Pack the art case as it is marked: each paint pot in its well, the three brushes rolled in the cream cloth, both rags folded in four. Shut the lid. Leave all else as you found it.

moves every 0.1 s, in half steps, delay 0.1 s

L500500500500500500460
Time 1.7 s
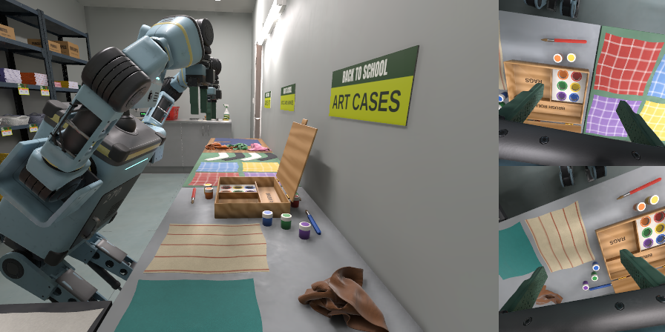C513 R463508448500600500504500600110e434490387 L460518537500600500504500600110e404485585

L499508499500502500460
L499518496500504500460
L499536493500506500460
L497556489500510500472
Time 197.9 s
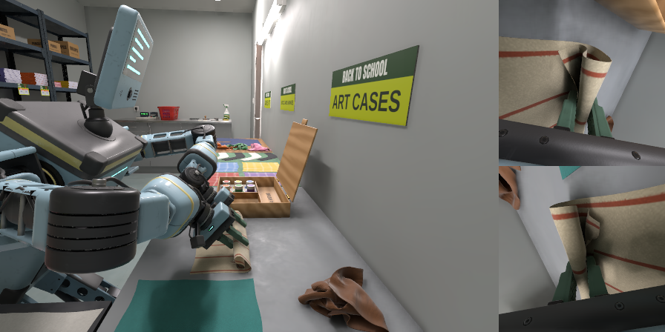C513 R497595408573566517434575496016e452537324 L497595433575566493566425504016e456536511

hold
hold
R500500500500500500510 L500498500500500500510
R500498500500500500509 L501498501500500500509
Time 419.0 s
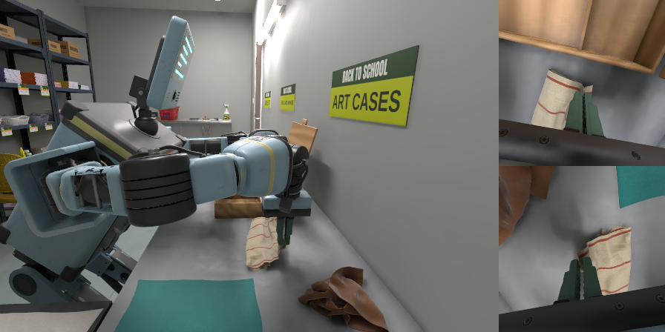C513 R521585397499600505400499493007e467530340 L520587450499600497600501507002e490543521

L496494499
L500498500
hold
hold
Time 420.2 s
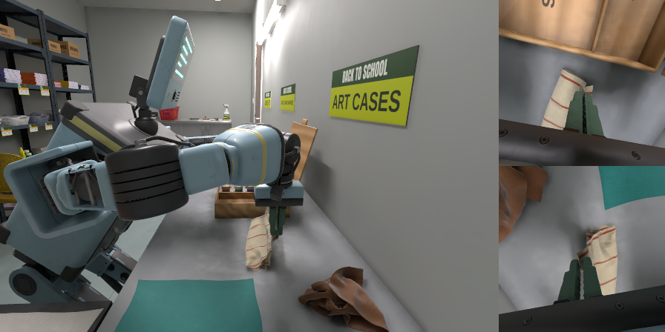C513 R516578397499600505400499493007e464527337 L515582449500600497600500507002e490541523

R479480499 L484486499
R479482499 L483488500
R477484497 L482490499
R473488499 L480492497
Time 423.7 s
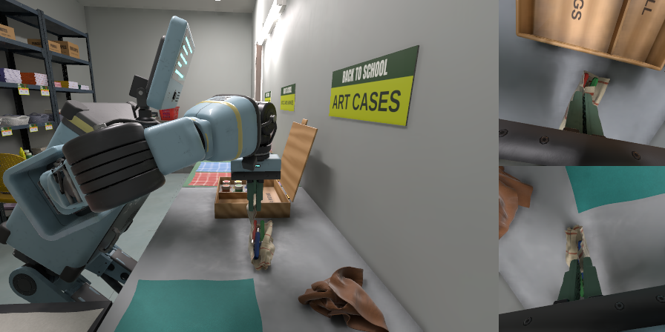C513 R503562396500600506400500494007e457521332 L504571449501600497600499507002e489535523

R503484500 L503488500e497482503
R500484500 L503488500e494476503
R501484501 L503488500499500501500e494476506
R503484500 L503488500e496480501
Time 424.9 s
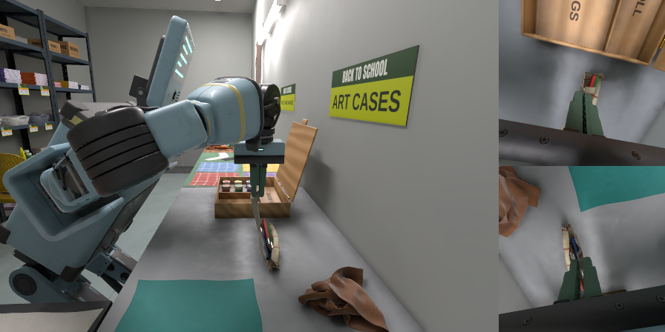C513 R504553395499600505400500494007e457516334 L506564449500600496600500507002e488527523

hold
hold
hold
R507500501 L504500501
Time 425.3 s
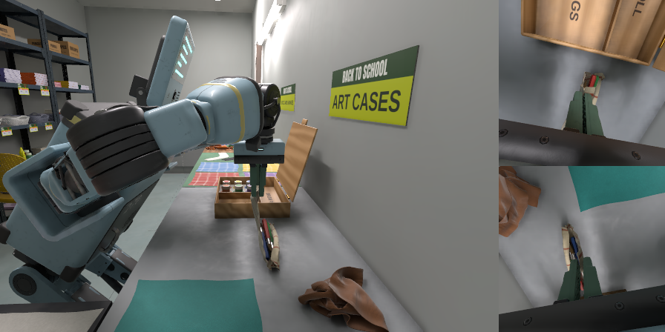C513 R504554396499600505400500494007e457516335 L506564449500600496600500506002e488527523

R517500503 L511500503
R528502503 L520500503
R538502504 L525500503
R544504504 L530500504
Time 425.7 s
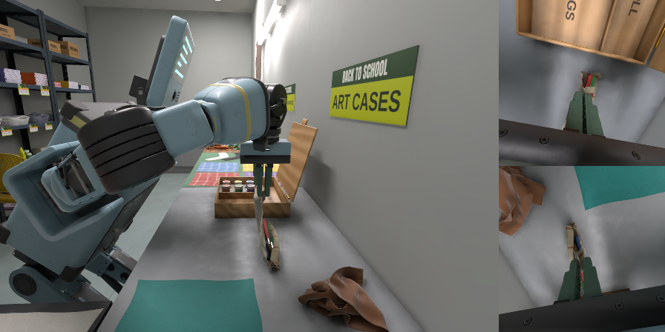C513 R509554396499600505400500494007e459516336 L509564449500600496600500506002e488528523

R544504504 L530500504
R544506504500498497500 L530504504
R542510502e519500524 L531506502
R541512504e517498525 L533508501
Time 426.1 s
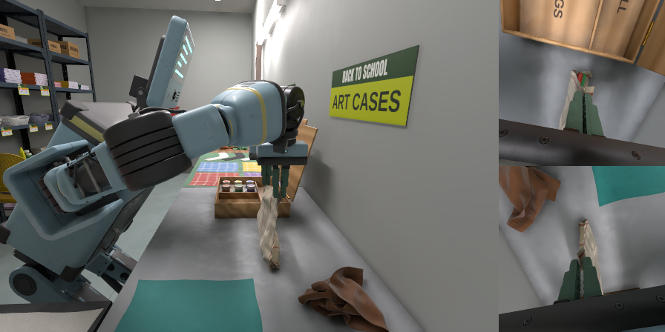C513 R519555397500600505400500493007e464517342 L516564450500600496600500506002e488528521

R542512502 L534510502
R541516501 L531512502
R540518502 L530514501e501502490
R537522502 L530518501e501502490
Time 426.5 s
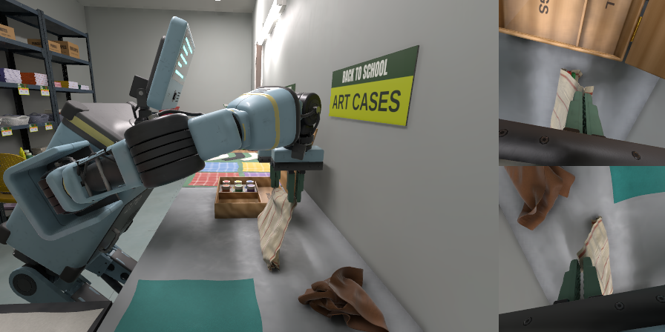C513 R528558398500600505400500493007e468518347 L523567450500600496600500506002e488530519

R537526502 L527520501
R535528501 L525520503
R535526501 L527520501
R534526502 L525520500
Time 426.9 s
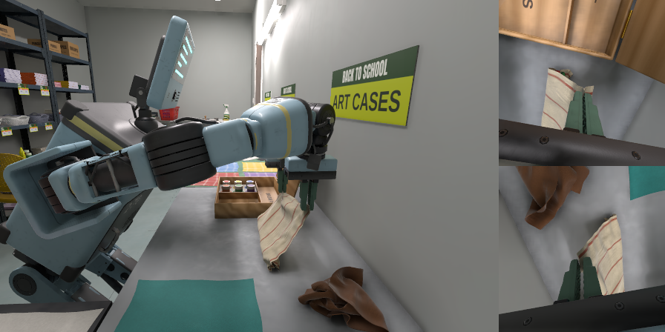C513 R536564398500600505400500493007e472521352 L529571451500600496600500506002e489531517

R531524502 L524520501
R524520501 L518514501
R517512500 L513510501
R508506500
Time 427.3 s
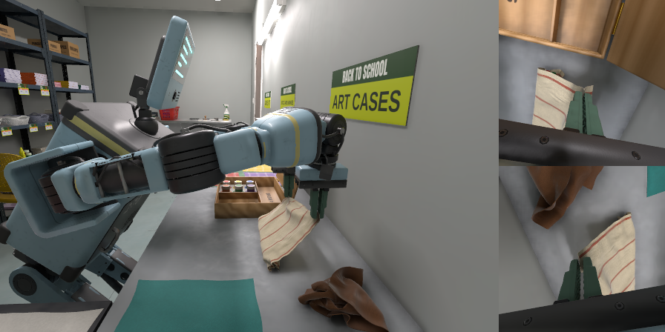C513 R542568399500600505400500493007e475524357 L534575451500600497600500506002e489533515

hold
hold
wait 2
R504506501499500499500 L503506500500500497500
R507516501500502497500 L506512500501498496500
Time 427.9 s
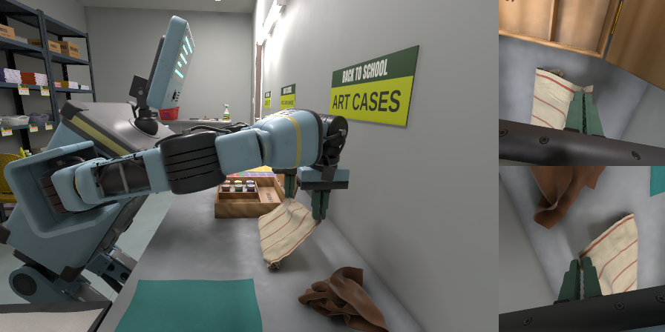C513 R543569399500600505400501493007e476525358 L534575451501600497600500506002e489534514

R513528501500502494500 L511522500503498491500
R517536500500500492500 L513530498504500487500
R517540500500500492500e500510494 L514534500504500487500
R517542500500500492500 L514532500503500486500
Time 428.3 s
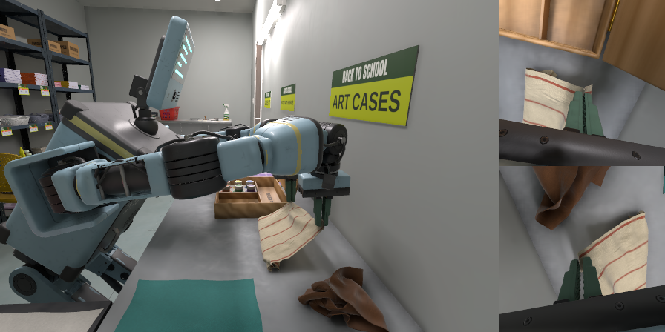C513 R545574399504600505400505493007e477528358 L536580451507600499600493507002e490536515

R513540501501500490500 L511532500503500489500e500504506
R510542501500500492500 L508532500504498490500e500506503
R508542500501500493500 L506532500503500491500e503510500
R506544500500500494500 L504534501501500496500
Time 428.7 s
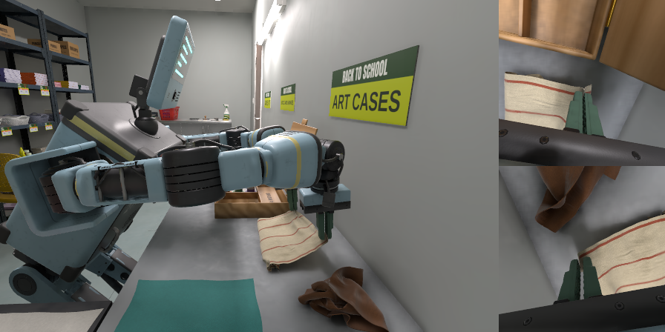C513 R548584399511599505401511493007e476531356 L539587451516599501598484507002e490538516

R503542500500500494500 L504532501501500496500
R501542501500500494500 L503532500501500496500
R501532499501500496500 L501524499501500496500
R501522499501500496515 L503516500500500497520
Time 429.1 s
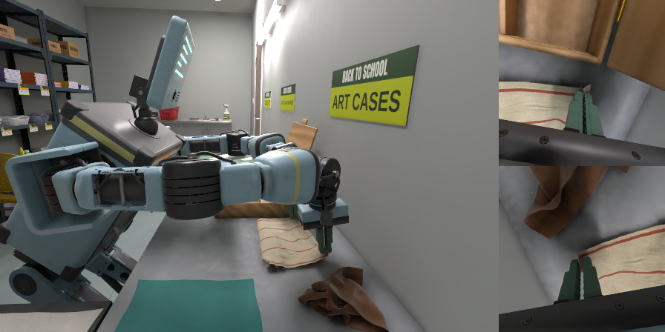C513 R549593399515599506401515493007e476535354 L540594451519598503598481507002e490541516

R500510500 L501508501
hold
hold
hold
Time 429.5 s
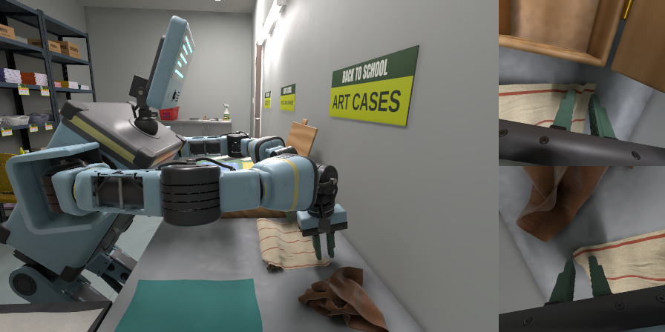C513 R549596399517598506402517493022e476537352 L540597451520598503598480507022e490542517

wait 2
R500494500 L499494499
R500486500 L499486499
R497476500 L496476499
R494472500 L494472500
R497480500 L497480500
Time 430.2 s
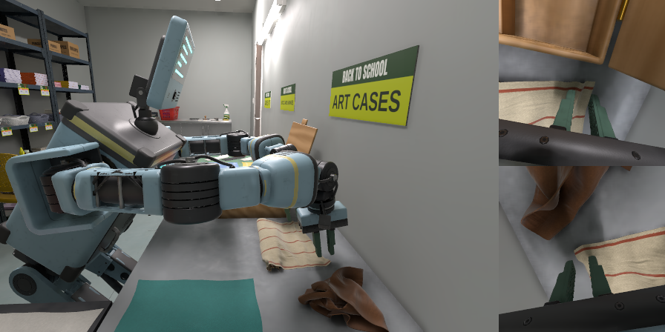C513 R549593399517598506402517493022e476535352 L539594451520598503598480507022e490541517

hold
hold
hold
R494494500500500500508 L494494500500500500508
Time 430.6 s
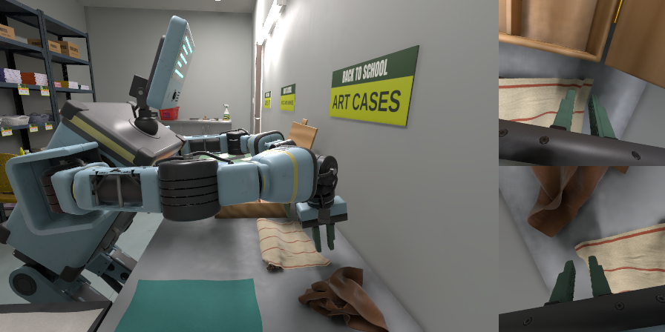C513 R549591399517598506402517493022e475534352 L539591451520598503598480507022e490540517

R487488499499500501524 L489486500501500501532
R475482497500500503500 L479482499500500503500
R462480496501500504500e484482476 L469482498499500504500e501496504
R450484491500500506500e478482471 L462484496499500507500e497490511
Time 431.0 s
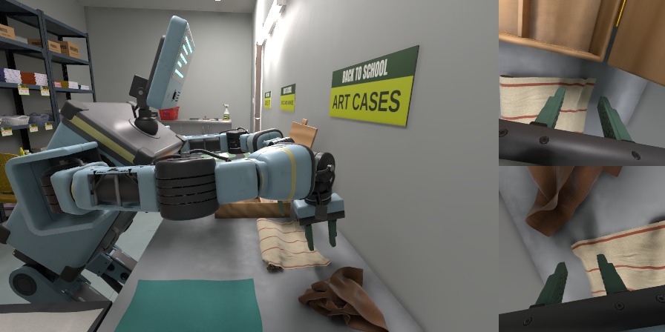C513 R546589399516599506402516493046e474533350 L536589451519598503598481507054e490539517

R445492491499500510500e478488471 L459490496497500511500e499492510
R442496491500500511500 L460494495497500511500e499498510
R442494491500500511500 L459496493497500511500e499502510
R442492491500500508500 L458494495497500511500e499500510
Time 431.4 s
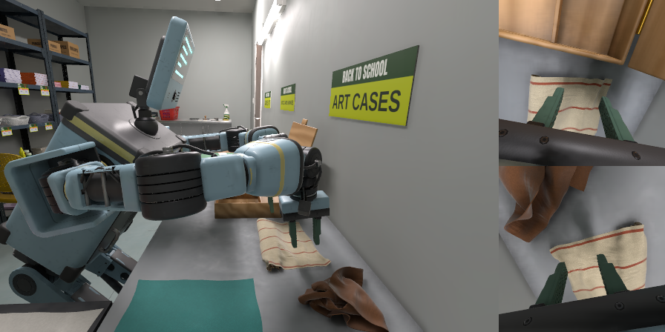C513 R534586397510599506401510493046e470530343 L528586450513599501599487507054e490537519

R442496491499500510500 L458496495497500511500
R445496491499500510500 L460494495496500510500
R449496492500500508500 L465496496497500511500
R462496493501500507500 L473496499
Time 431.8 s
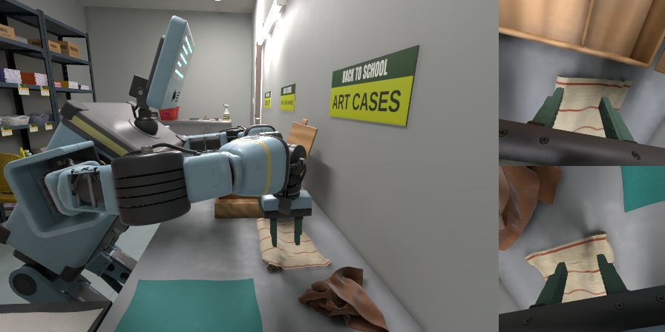C513 R521585395503600505400504493046e465529337 L518585448505600498600496507054e490538521

R476498496500500506500 L480498497499500504500
R487500499
L499500499
R500500500
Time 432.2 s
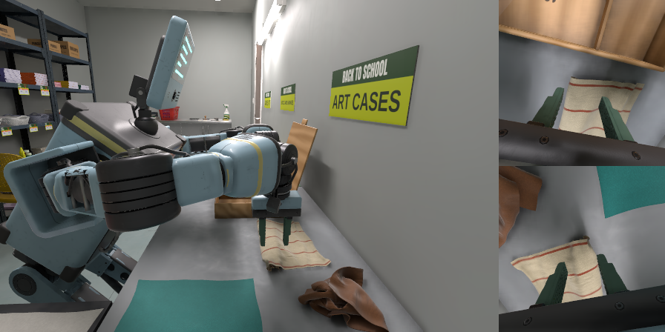C513 R515584394500600505400500494046e462529334 L514584448501600497600499507054e490538522

hold
R500500500500500500504 L500502500500500500507
R500506500 L500506500
R500514500 L500514500
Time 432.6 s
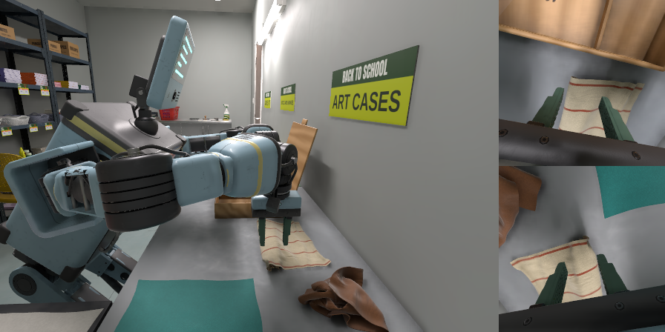C513 R515584394500600505400500494048e462529334 L514585448501600497600500507058e490538522

R500524497 L501524499
R500530497 L501530499499502501500
R501532499 L500532500
R500530500e500510497 L500528500
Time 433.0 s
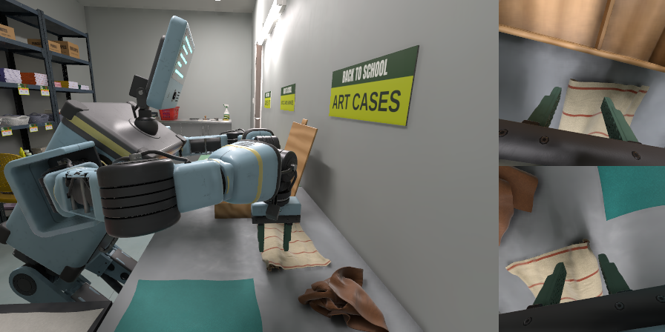C513 R515589393500600505400500494050e463531334 L514589448500600497600500507061e490541522

R499524499e500502500 L500524500
R500518500 L500518500e500504503
R500514500 L500516500
R500514500 L501512499
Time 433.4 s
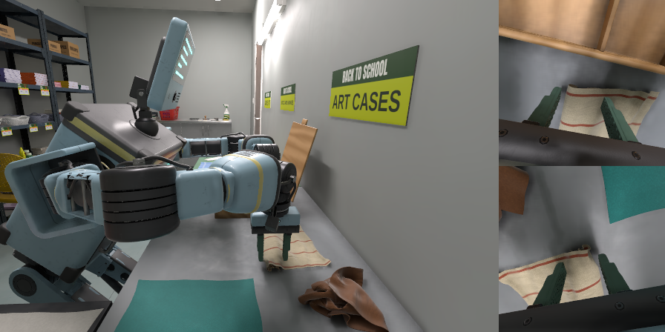C513 R515594393499600505400500494050e463533334 L514595448500600497600500506061e490544523

R500518500501500501500 L500518500
R501514499 L500514500
R500512500 L500512500
R500508500 L500508500
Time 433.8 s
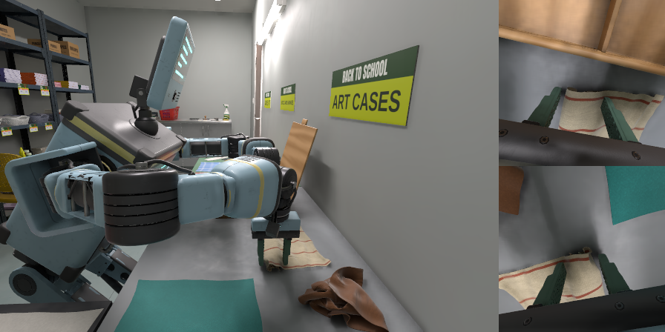C513 R515598393499600506400500493050e463534334 L514598448500600496600500506061e490545523

L500504500
hold
R500500500
hold
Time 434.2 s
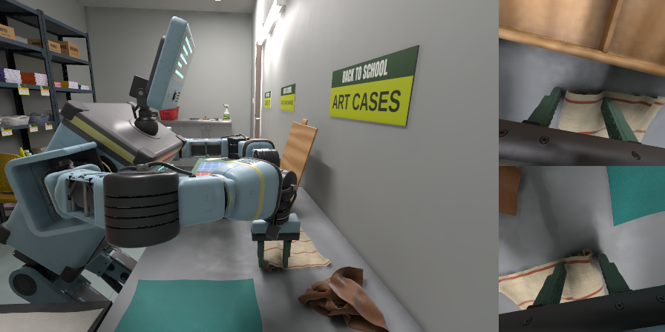C513 R515599393499600506400499494050e463535334 L514599448500600496600500506061e490546523

R500500500500500500484 L500500500500500500485
hold
hold
hold
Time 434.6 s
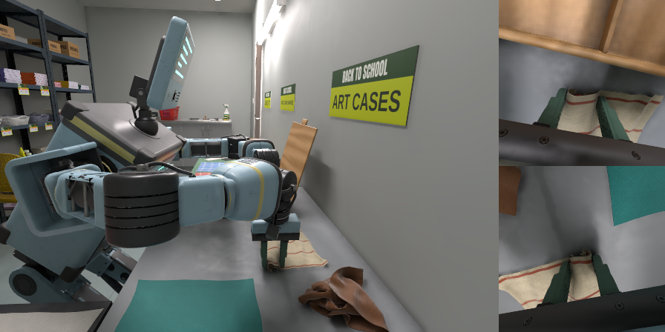C513 R515599393499600506400499494034e463535334 L514599448500600496600500506046e490546523

R500500500500500500490 L500500500500500500490
R500500500500500500490
R500500500500500500495
hold
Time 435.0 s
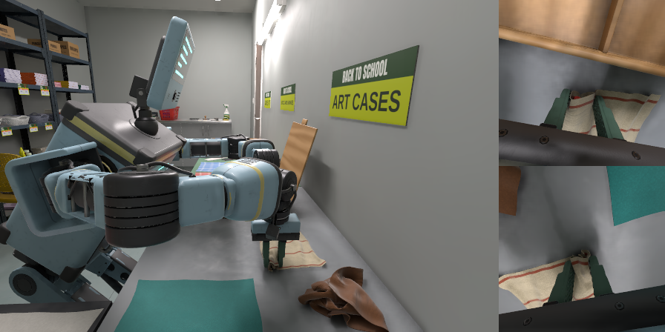C513 R515599393499600506400499494019e463535334 L514599448500600496600500506036e490546523

R500500500500500500497
hold
R500500500500500500492 L500500500500500500490
R500500500500500500492 L500500500500500500490
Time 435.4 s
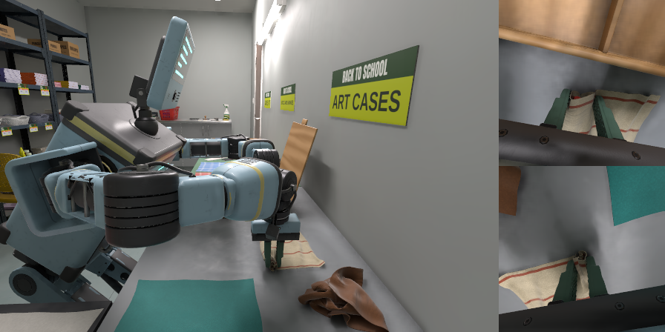C513 R515599393499600506400499494010e463535334 L514599448500600496600500506036e490546523

L500500500500500500490
L500500500500500500490
L500500500500500500490
L500500500500500500491
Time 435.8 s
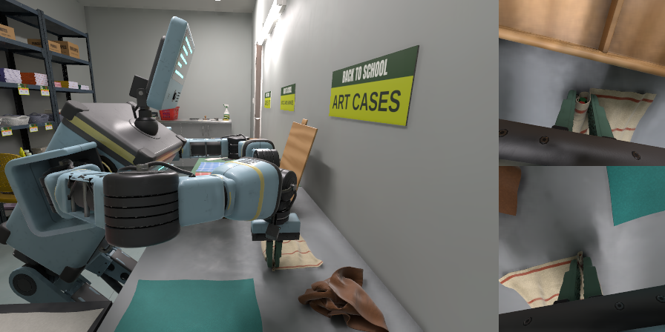C513 R515599393499600506400500494007e463535334 L514599448500600496600500506017e490546523

L500502500500500500492
L500502500500500500492
L500502500500500500492
hold
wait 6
